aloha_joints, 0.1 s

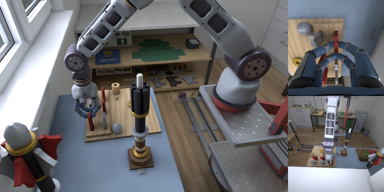R joints 3 43 92 0 45 -4, 909 -32 96, 0 0 -100, 100 2 0, 8, tips 18 -12 146, 18 13 146, -18 7 146, -18 -6 147. Torso joints 364. Base. Camera 790 617 686, -13 -77 -63, -99 16 1
[0.051, 0.755, 1.607, -0.003, 0.785, -0.069, 0.07, 0.018, -0.012, 0.146, 0.018, 0.013, 0.146, -0.018, 0.007, 0.146, -0.018, -0.006, 0.147, 0.364, 0.000, 0.000, 0.000]

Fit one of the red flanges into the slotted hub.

[0.051, 0.717, 1.597, -0.003, 0.831, -0.070, 0.00, 0.018, 0.001, 0.141, 0.018, -0.005, 0.138, -0.018, -0.010, 0.137, -0.018, 0.011, 0.137, 0.365, 0.000, 0.000, 0.000]
